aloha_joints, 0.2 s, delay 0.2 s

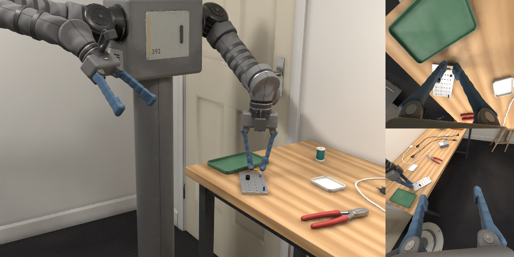R joints 34 105 -43 140 73 -33 -137, 460 -343 250, 71 30 -64, 41 -91 3, 124. L joints 47 6 -48 84 94 -140 62, 544 11 31, 2 -4 -100, 69 72 -2, 16. Camera 1452 -921 522, -76 58 -28, 61 80 0
[0.828, 0.107, -0.843, 1.462, 1.646, -2.437, 1.074, 0.13, 0.586, 1.841, -0.743, 2.441, 1.266, -0.584, -2.393, 1.00]

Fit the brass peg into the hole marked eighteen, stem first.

[0.818, 0.102, -0.842, 1.447, 1.622, -2.420, 1.031, 0.21, 0.586, 1.841, -0.743, 2.441, 1.266, -0.583, -2.393, 1.00]
